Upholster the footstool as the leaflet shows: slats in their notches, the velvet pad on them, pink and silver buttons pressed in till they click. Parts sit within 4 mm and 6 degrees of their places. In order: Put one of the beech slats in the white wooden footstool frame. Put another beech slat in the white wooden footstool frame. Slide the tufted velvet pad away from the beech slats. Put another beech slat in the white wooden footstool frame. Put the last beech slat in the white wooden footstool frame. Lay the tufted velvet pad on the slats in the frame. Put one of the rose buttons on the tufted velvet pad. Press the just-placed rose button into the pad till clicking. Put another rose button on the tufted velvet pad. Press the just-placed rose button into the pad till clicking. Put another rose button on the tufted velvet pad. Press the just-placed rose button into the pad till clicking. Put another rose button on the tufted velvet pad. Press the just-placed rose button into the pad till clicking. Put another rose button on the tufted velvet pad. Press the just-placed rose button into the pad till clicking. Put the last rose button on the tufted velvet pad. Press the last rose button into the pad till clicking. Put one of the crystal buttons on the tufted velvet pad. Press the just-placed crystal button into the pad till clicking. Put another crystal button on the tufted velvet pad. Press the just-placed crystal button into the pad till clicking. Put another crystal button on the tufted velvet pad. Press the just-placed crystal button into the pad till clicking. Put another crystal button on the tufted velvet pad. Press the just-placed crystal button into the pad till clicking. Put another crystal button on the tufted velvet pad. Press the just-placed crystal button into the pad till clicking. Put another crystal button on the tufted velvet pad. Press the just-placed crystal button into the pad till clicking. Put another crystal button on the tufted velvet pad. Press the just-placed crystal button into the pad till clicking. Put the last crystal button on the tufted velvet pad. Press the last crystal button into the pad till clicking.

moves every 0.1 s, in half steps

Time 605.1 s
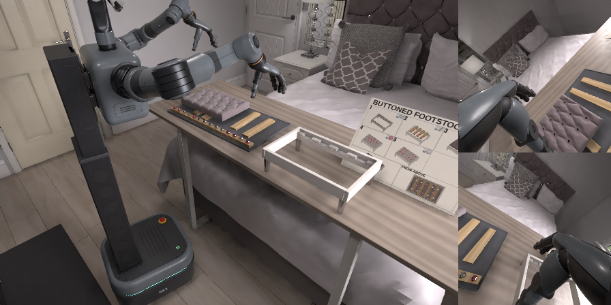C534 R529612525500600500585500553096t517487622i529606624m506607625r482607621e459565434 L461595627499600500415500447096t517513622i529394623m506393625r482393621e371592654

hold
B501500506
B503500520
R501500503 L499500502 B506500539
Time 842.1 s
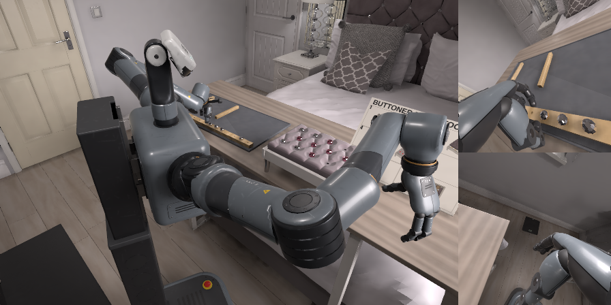C534 R599629381484590541535544417096t517487622i529602625m506607624r482607621e524581326 L464675586500600500501500400015t518476607i526432609m506457574r487459566e391583528

hold
hold
hold
L507514504
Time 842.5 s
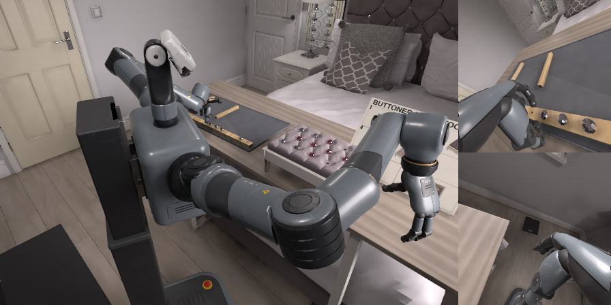C534 R599628381484590541535544417096t517487622i529602625m506607624r482607621e524581326 L464675586500600500501500400015t518476607i526432609m506457574r487459566e391583528

L512528508502500501500
L509530504
L502528501
L500522500
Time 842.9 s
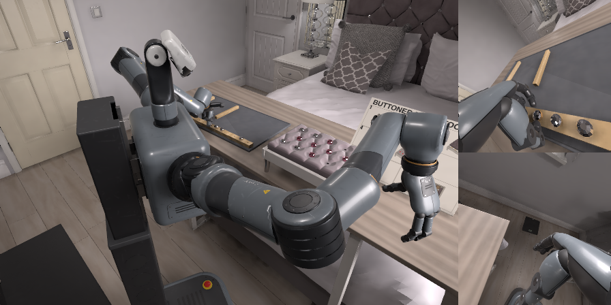C534 R599628381484590541535544417096t517487622i529602625m506607624r482607621e524581326 L466681587499600500501500400015t518476607i526432609m506457574r487459566e395584533

L498516499
hold
L500504500
Lt499500501
hold
Li500500501
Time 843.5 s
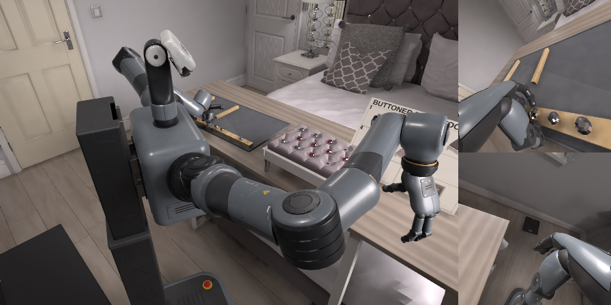C534 R599628381484590541535544417096t517487622i529602625m506607624r482607621e524581326 L466683587500600501502501400015t518475607i526432608m506457574r487459566e396584533

L499504502497500501500
hold
hold
Lt500498500i500503500
Lt500495500i500505500
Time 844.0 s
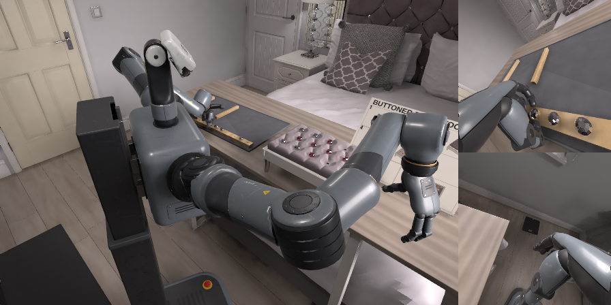C534 R599628381484590541535544417096t517487622i529602625m506607624r482607621e524581326 L466683587500600500501500400014t517475607i526433609m506457574r487459566e396584533

hold
L500504500i500504500
Li500499500
Lt500503500i500501500
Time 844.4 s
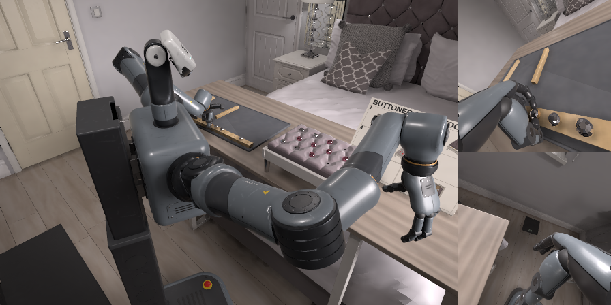C534 R599628381484590541535544417096t517487622i529602625m506607624r482607621e524581326 L466683587500600500502500400008t517471607i526436609m506457574r487459566e396584534

Lt500500499i500503499
Lt501497499i500506498m500500497r500500497
L499500497t501494498i500507497
L499486497m500500497r500500497
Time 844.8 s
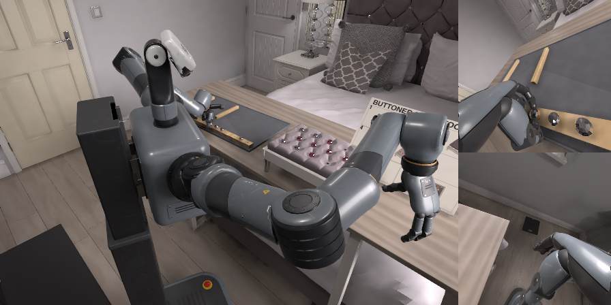C534 R599628381484590541535544417096t517487622i529602625m506607624r482607621e524581326 L466683587500600499502500400007t518471606i525438608m506457572r487459564e396584533

L503468499t501494498i500506498m500500497r500500497
L514450493m500500497
L532440483i500507498m500500497r500500497
L558444469t501494498m500500497r500500497
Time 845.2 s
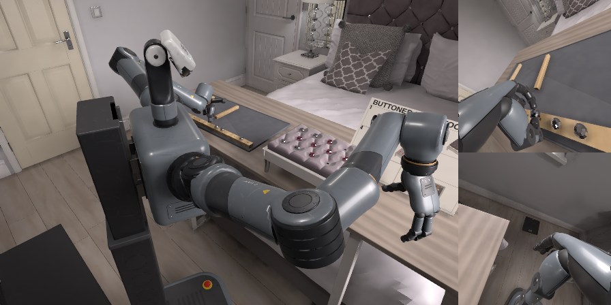C534 R598628381484590541535544417096t517487622i529602625m506607624r482607621e524581326 L469674585500600499501499400006t517470606i525439608m506457568r487459561e394584531

L579454456m500500497
L589464451500508500500t501493498m500500497r500499498
L590470449500514500500
L590472446498518499500
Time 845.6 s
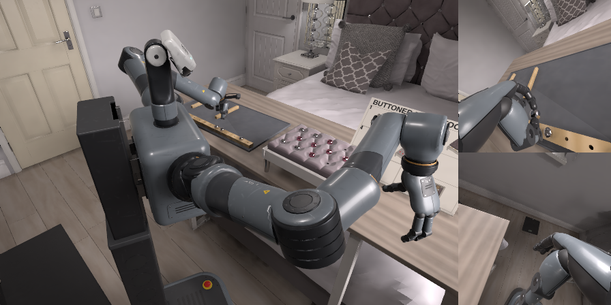C534 R599628381484590541535544417096t517487622i529602625m506607624r482607621e524581326 L487665575499600500496500400006t517470607i525439609m506456565r487459558e401585537

L590472446498522499500i499507497m500499499r500499499
L586472444500522500500
L584474440500524500500
L583474437500526500500
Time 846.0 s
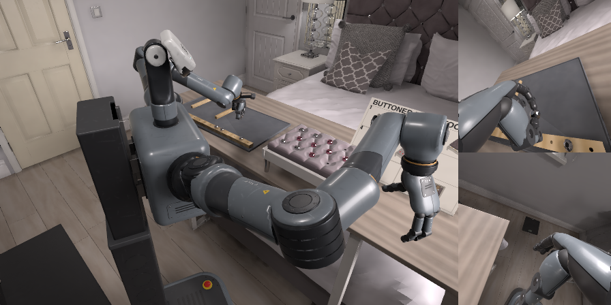C534 R599628381484590541535544417096t517487622i529602625m506607624r482607621e524581326 L506659562499600499479499402006t517470607i525439609m506456564r486458557e413587544

L582474439500526500500
L583472437498526499500e566496519
L582474436500526500500
L583472437501528498500
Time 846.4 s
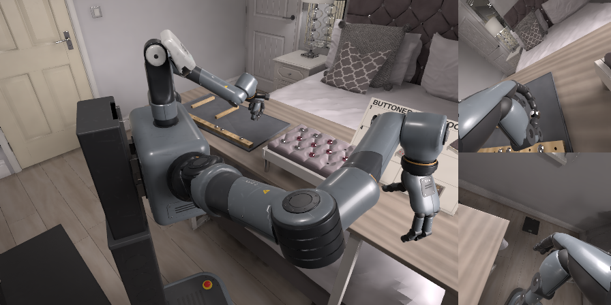C534 R599628381484590541535544417096t517487622i529602625m506607624r482607621e524581326 L524653548499600500460499408006t517470607i525439609m506456564r486458557e428586549

L582474436501528498500
L582474436499528497500
L581474438498528499500
L582474436500528500500
